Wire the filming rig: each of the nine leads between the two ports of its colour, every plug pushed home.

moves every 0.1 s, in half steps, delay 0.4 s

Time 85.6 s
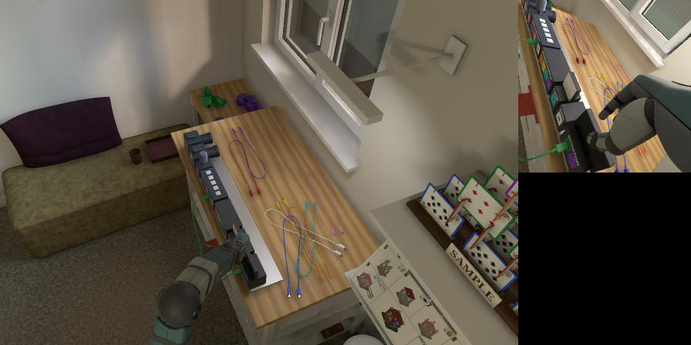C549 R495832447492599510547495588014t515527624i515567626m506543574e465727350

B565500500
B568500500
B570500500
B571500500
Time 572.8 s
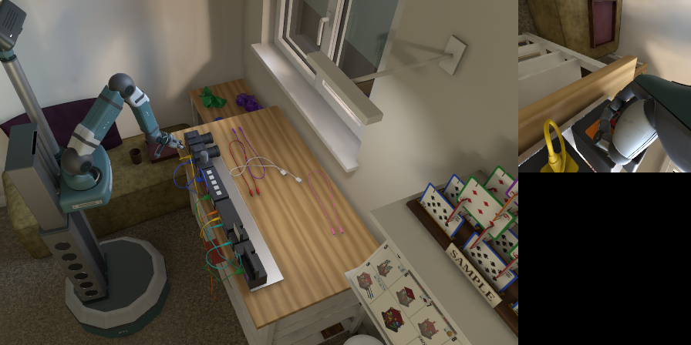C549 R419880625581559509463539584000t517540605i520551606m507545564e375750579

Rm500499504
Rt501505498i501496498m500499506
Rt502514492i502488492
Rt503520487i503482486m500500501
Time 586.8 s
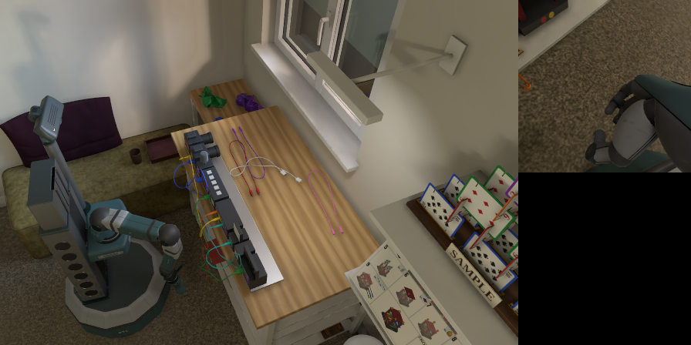C549 R415999508495587549545546423017t517524606i517569608m507544574e416892499

hold
hold
hold
hold
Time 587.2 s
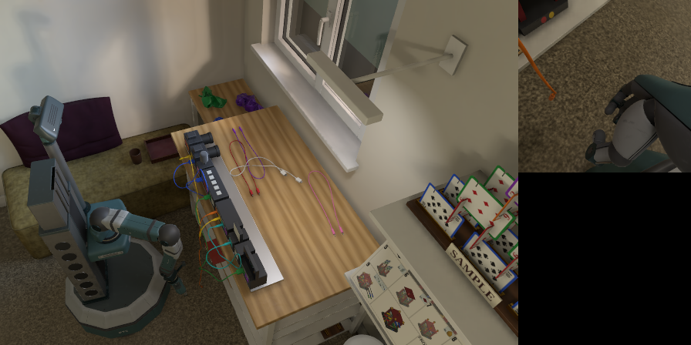C549 R415999508495587549545546423017t517524606i517569608m507544574e416892499

hold
hold
hold
hold
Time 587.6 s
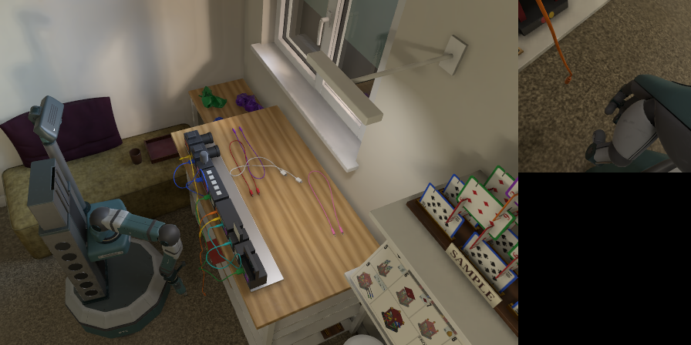C549 R415999508495587549544546423017t517524606i517569608m507544574e416892499

hold
hold
hold
hold
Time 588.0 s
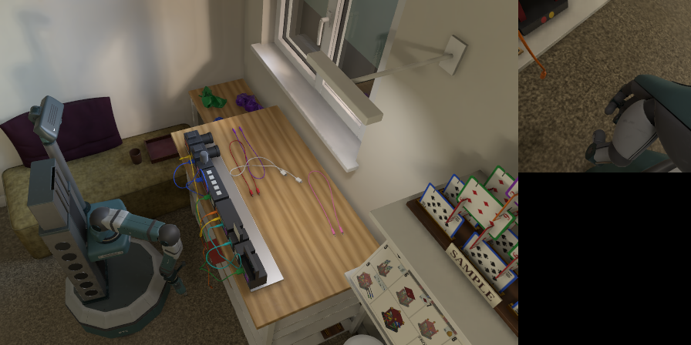C549 R415999508495587549545546423017t517524606i517569608m507544574e416892499

hold
hold
hold
hold
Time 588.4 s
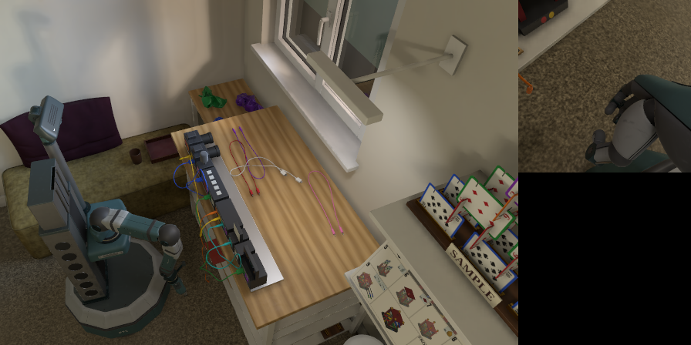C549 R415999508495587549545546423017t517524606i517569608m507544574e416892499

hold
hold
hold
hold
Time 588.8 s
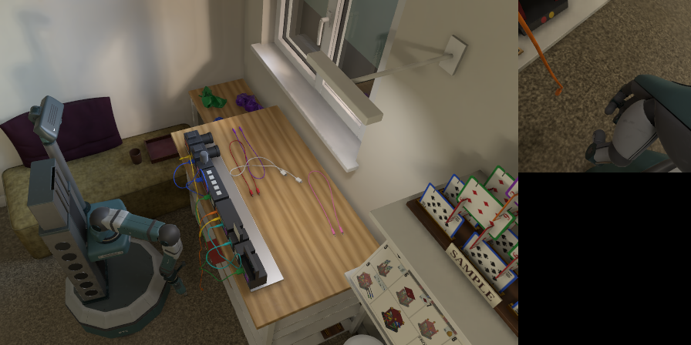C549 R415999508495587549545546423017t517524606i517569608m507544574e416892499

hold
hold
hold
hold
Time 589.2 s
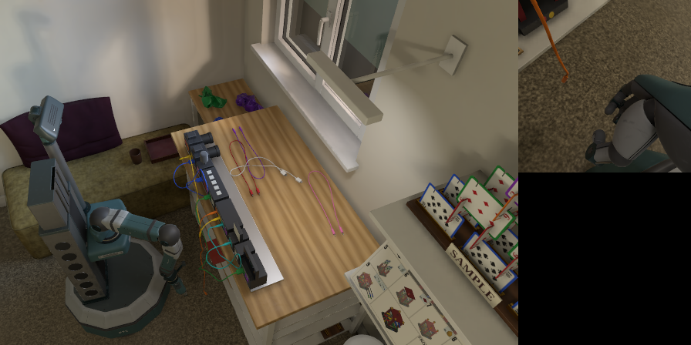C549 R415999508495587549545546423017t517524606i517569608m507544574e416892499

hold
hold
hold
hold
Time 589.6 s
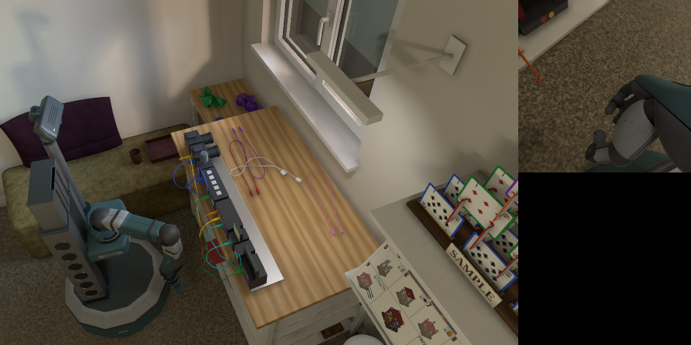C549 R415999508495587549545546423017t517524606i517569608m507544574e416892499

hold
hold
hold
hold
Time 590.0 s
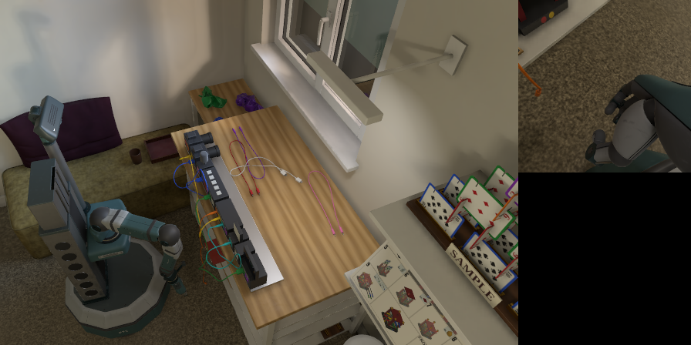C549 R415999508495587549544546423017t517524606i517569608m507544574e416892499

hold
hold
hold
hold
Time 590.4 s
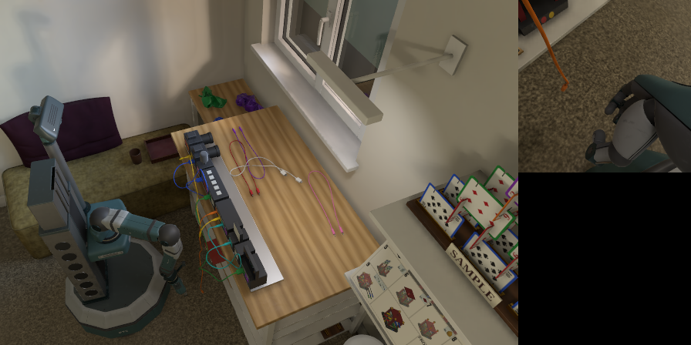C549 R415999508495587549545546423017t517524606i517569608m507544574e416892499

hold
hold
hold
hold
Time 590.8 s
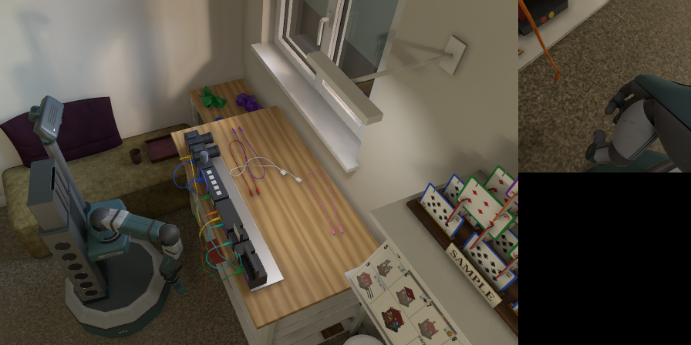C549 R415999508495587549544546423017t517524606i517569608m507544574e416892499

hold
hold
hold
hold
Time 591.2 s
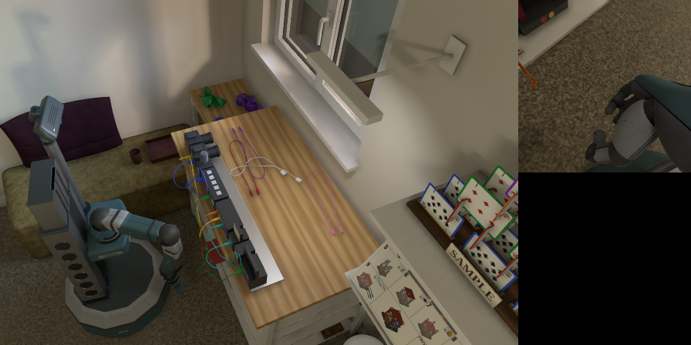C549 R415999508495587549545546423017t517524606i517569608m507544574e416892499

hold
hold
hold
hold
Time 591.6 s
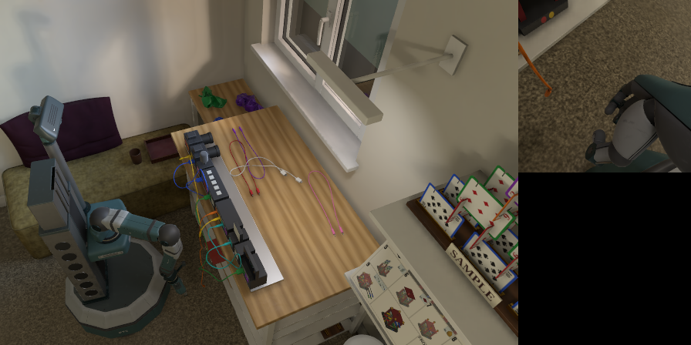C549 R415999508495587549545546423017t517524606i517569608m507544574e416892499

hold
hold
hold
hold
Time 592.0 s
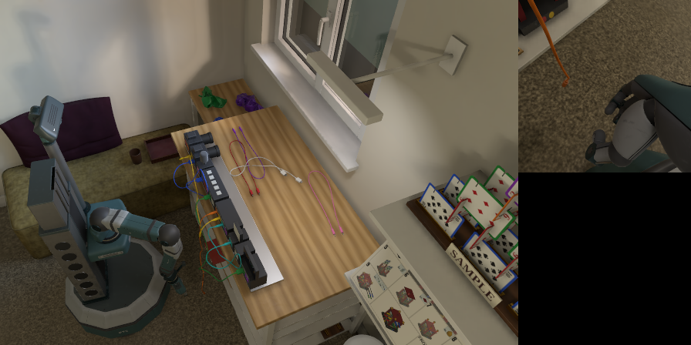C549 R415999508495587549544546423017t517524606i517569608m507544574e416892499

hold
hold
hold
hold
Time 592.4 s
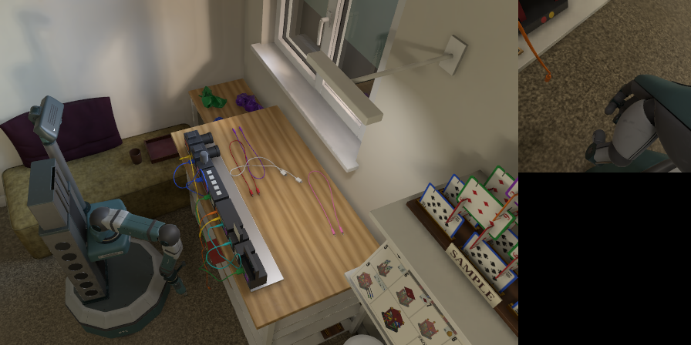C549 R415999508495587549545546423017t517524606i517569608m507544574e416892499

hold
hold
hold
hold
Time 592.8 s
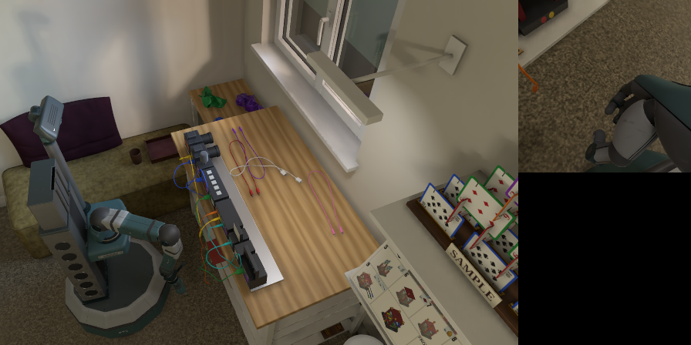C549 R415999508495587549545546423017t517524606i517569608m507544574e416892499

hold
hold
hold
hold
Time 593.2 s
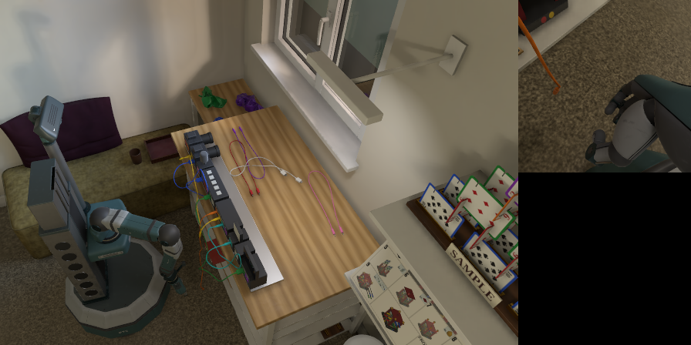C549 R415999508495587549544546423017t517524606i517569608m507544574e416892499

hold
hold
hold
hold
